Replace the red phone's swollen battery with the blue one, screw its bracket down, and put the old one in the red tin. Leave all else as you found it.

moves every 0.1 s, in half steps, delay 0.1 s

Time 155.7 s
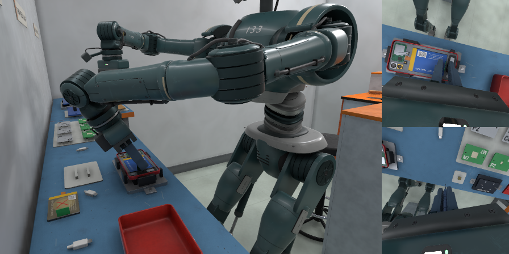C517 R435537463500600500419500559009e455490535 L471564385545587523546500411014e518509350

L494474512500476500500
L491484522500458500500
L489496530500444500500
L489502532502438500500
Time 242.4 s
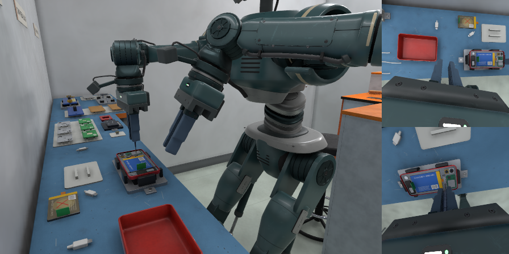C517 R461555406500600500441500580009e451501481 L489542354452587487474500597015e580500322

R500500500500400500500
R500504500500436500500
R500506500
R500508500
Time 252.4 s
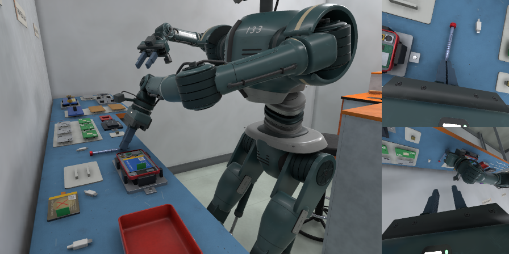C517 R455511482468557424592500461032e522489579 L443572435455586477454500589002e504518382

L500506500
L500500500
hold
hold
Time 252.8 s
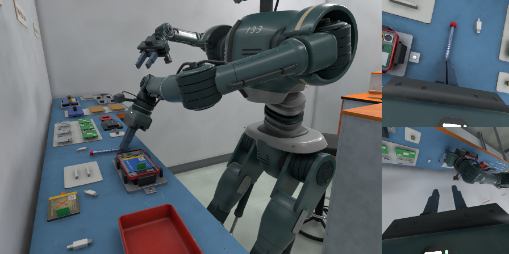C517 R455511482468557424592500461032e522489579 L443572435455586477454500589002e504518382

hold
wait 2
L500500500500500500514
hold
hold
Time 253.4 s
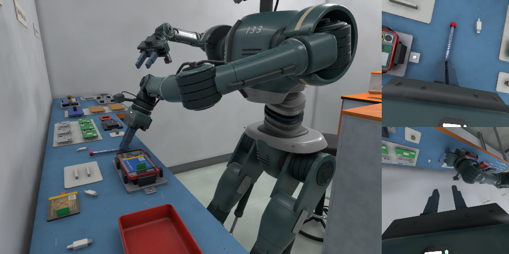C517 R455511482468557424592500461032e522489579 L443572435455586477454500589009e504518382

hold
L500496500
L500484500
L500466500
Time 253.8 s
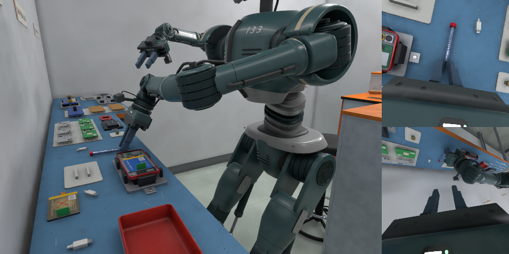C517 R455511482468557424592500461032e522489579 L443572435455586477454500589016e504518382

L500444500
L500430496500500498510
L497434478
L497450456500500500500
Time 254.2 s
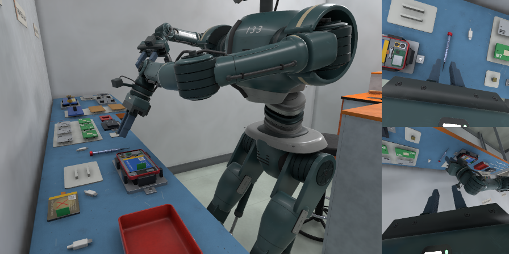C517 R455511482468557424592500461032e522489579 L443558433456587477454500589026e503511380

L494474426
L493492404
L493500394
L493500394
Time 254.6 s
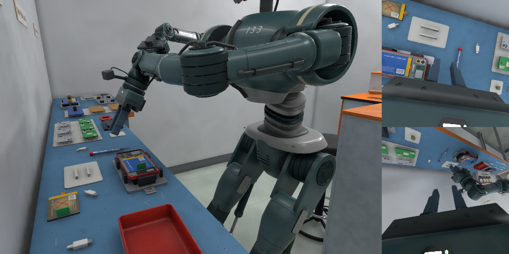C517 R455511482468557424592500461032e522489579 L442554417456587477454500589026e506509369

L491500394
L491500394
L493500394
L493500394
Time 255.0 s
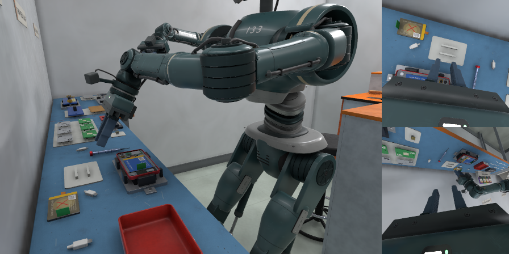C517 R455511482468557424592500461032e522489579 L441554394456587477454500589026e515509354

L493500394
L493500394
L493500394
L491502394
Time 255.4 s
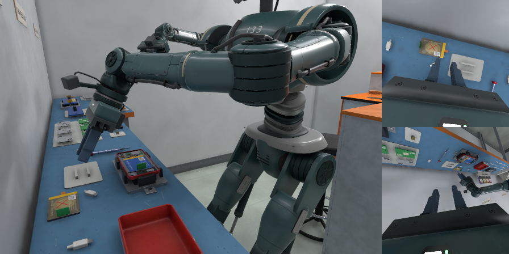C517 R455511482468557424592500461032e522489579 L439554371456587477454500589026e525508343

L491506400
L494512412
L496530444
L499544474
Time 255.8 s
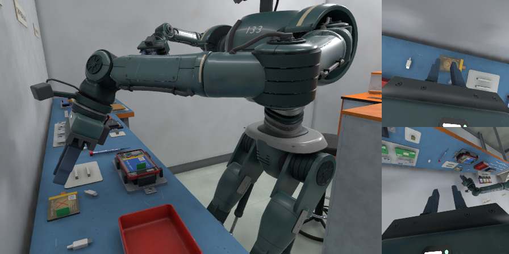C517 R455511482468557424592500461032e522489579 L438556351456587477454500589026e532509337

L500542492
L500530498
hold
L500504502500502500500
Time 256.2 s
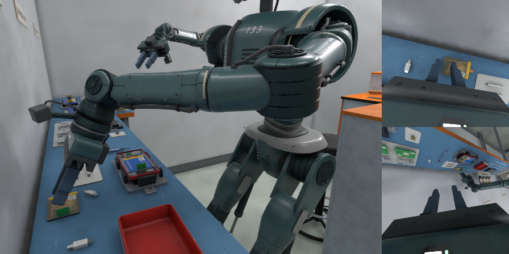C517 R455511482468557424592500461032e522489579 L438564349456587477454500589026e533512337

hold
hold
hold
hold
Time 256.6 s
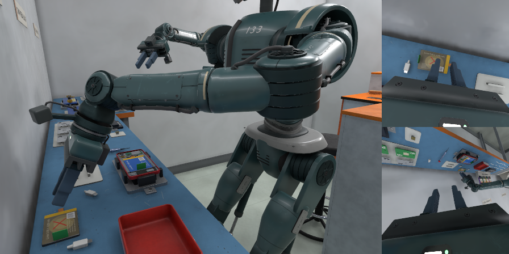C517 R455511482468557424592500461032e522489579 L438564349456587477455500589026e533513337

hold
L504500492
L507500482
L515500466500498500500
L519500453
L523500447e531492479
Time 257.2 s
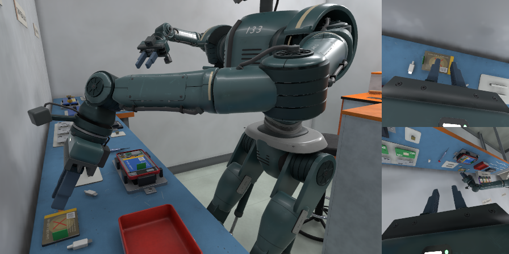C517 R455511482468557424592500461032e522489579 L440564345456587477454500589026e535512335

L521500449e529490481
L517500462
L511500476
L504500490
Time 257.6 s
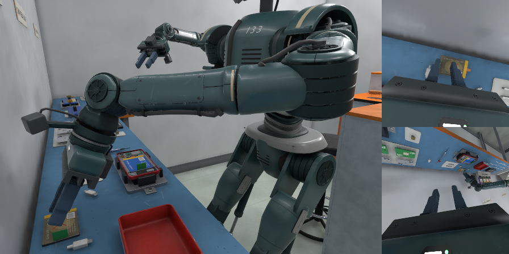C517 R455511482468557424592500461032e522489579 L444564335456587477454500589026e541511332

L500500496
L500500500
hold
hold
hold
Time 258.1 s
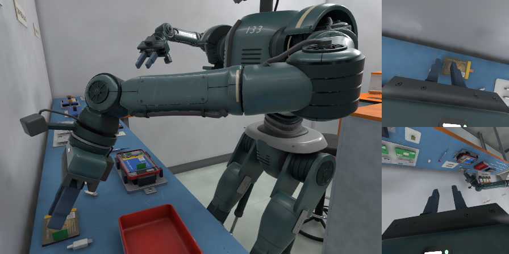C517 R455511482468557424592500461032e522489579 L445564334456587477454500589026e542511331

hold
L500508500500498500492
L500518498500498500487
L502526498
L502526498
L500522500
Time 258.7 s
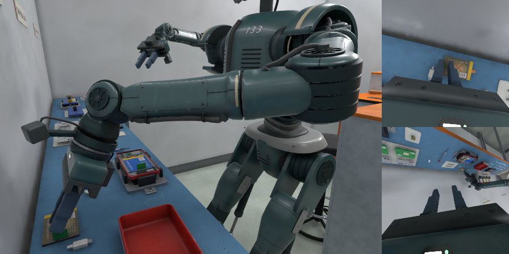C517 R455511482468557424592500461032e522489579 L445567333456587477453500588013e542513332

L500516502
hold
hold
hold
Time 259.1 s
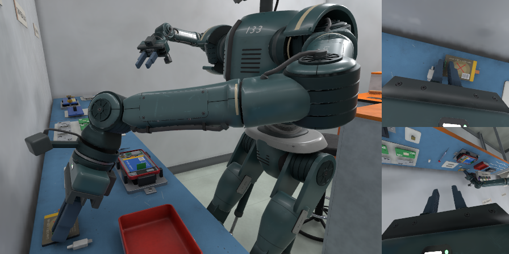C517 R455511482468557424592500461032e522489579 L445571334456587477453500588013e542514332

L500500498500500500487
hold
hold
hold
hold
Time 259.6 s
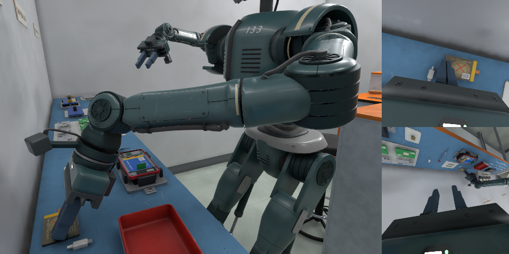C517 R455511482468557424592500461032e522489579 L445571333456587477453500588000e542514332

hold
L500490500
L500476500
L500456500
L502444500
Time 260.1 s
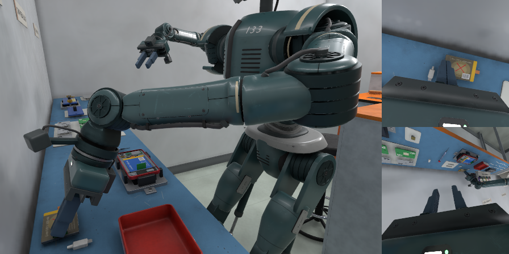C517 R455511482468557424592500461032e522489579 L445569333456587477453500588000e542513332

L514444496
L530456489
L555476478500502500500
L577496470500504500500
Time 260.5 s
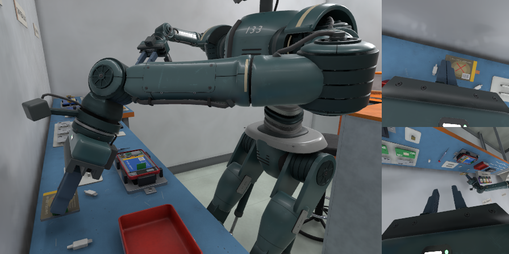C517 R454511482468557424592500461032e522489579 L448558332456587477453500588000e546509329

L589504466502504500500
L591506465502504500500
L589504468500504500500
L589504468500504500500
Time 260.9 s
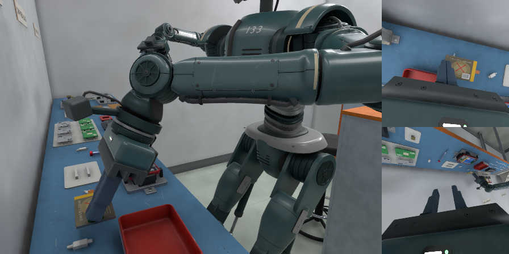C517 R455511482468557424592500461032e522489579 L466557325455587478456500590000e565508323

L585504468500504500500
L581504468500504500500
L561504476
L540502485502502500500
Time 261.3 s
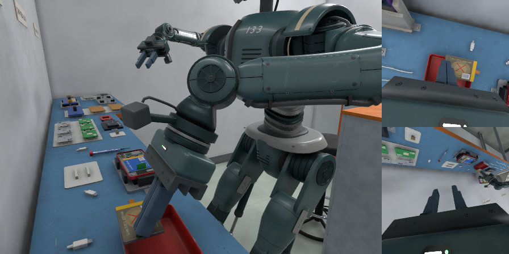C517 R455511482468557424592500461032e522489579 L485558319454586479459500591000e585505323

L518502494
hold
L500500500
hold
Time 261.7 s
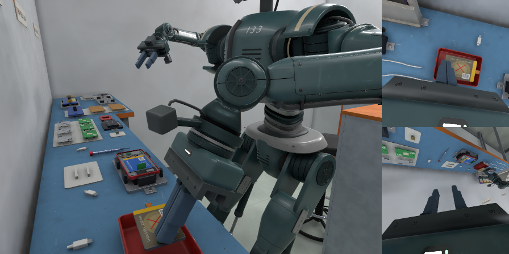C517 R455511482468557424592500461032e522489579 L490559317454587480459499591000e590504323

hold
L500504500
L500512500
L500524500
L500532500
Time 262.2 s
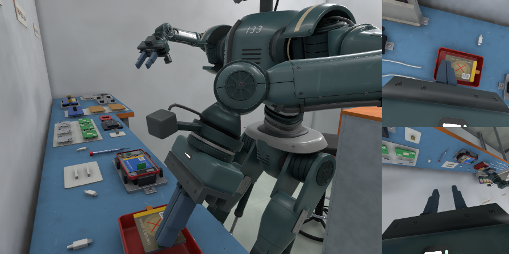C517 R455511482468557424592500461032e522489579 L490560316454587480459500591000e590505323

L500534502
L500534500
L500526500
L500516500
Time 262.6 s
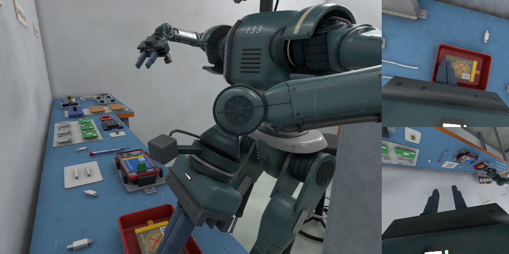C517 R455511482468557424592500461032e522489579 L490568317454587480459499591000e589506323

L500506500
hold
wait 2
L500502500
L500504500
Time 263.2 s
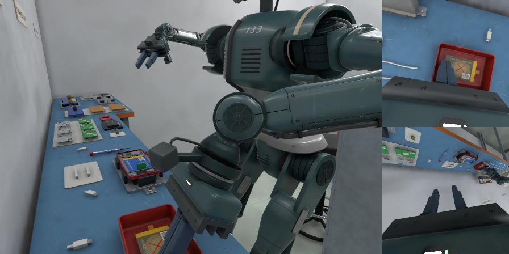C517 R455511482468557424592500461032e522489579 L490569316454587480459499591000e589507323

L500506502
Le496492498
L500504500
L500500500e504508502
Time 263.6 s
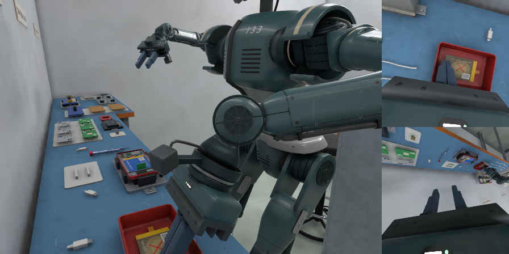C517 R455511482468557424592500461032e522489579 L490570317454587480459500591000e589506323

Le502510502
hold
hold
hold
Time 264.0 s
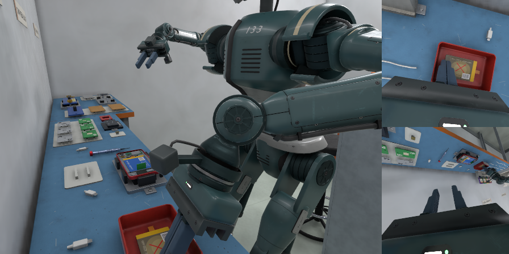C517 R455511482468557424592500461032e522489579 L490570317454587480459499591000e589507323

hold
L500500500500500500513
hold
hold
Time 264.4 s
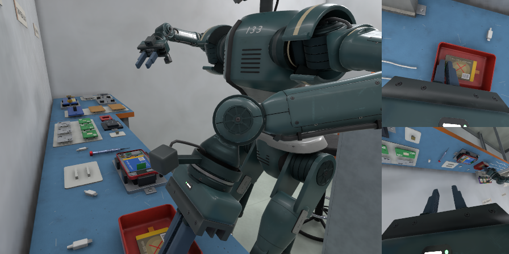C517 R455511482468557424592500461032e522489579 L490570317454587480459499591010e589507323

hold
L500496500
L500490500
L500478500
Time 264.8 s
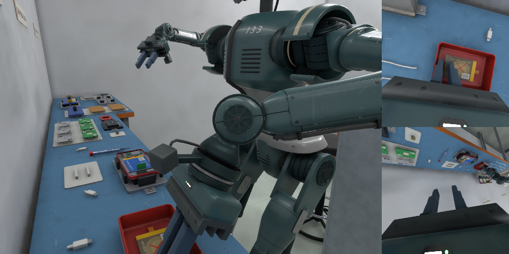C517 R455511482468557424592500461032e522489579 L490569317454587480459499591013e589507323

L500462500
L502448500500500500527
L508444502
L520448509
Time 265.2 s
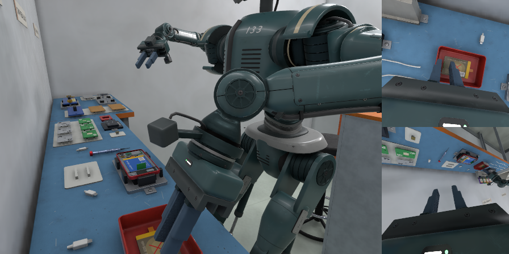C517 R455511482468557424592500461032e522489579 L491561317454587480459500591024e590506323

L543454521
L561458530
L567462534
L561468532
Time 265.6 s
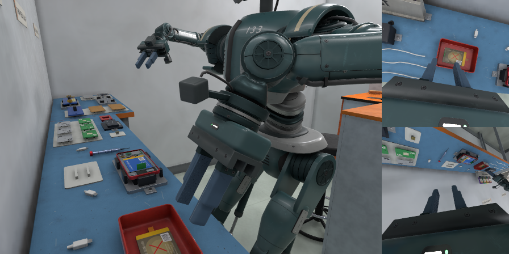C517 R455511482468557424592500461032e522489579 L501551322454587480459500591040e599502325

L545476523
L526486513
L510496506
L502500502
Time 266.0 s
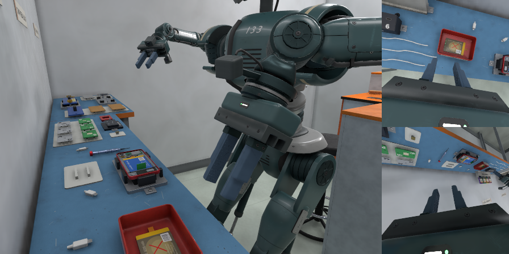C517 R455511482468557424592500461032e522489579 L509546326454587480459500591040e609498329

hold
hold
hold
hold
